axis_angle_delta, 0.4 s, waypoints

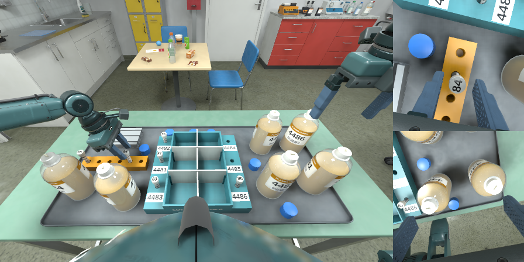R 382 -329 315, 0 0 -100, -1 -100 0, 110. L 442 253 98, 0 -28 -96, -100 0 0, 38. Base. Head 0 45. Camera 111 0 528, 71 0 -71, 0 -100 0

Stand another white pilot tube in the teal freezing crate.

right position: 0.0 0.0 0.0
left position: 0.0 0.0 -1.2; rotation: 0.46 -0.89 -0.03 0.1
base: 0.0 0.0 0.0
